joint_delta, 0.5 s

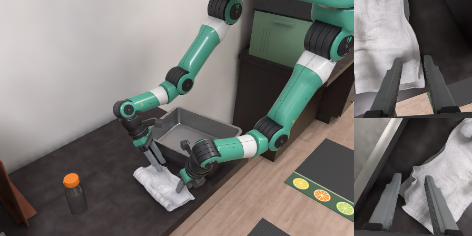R joints -1 36 54 -154 106 -126, 372 -91 770, -29 41 -86, 76 64 5, 36. L joints -8 23 81 -155 101 -82, 371 47 770, -4 -41 -91, -100 9 0, 33. Torso joints 242. Base. Camera 814 588 1524, -50 -66 -56, -80 60 0

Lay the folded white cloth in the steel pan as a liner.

R501500464496461480500 L494498469493467490497 B500500500
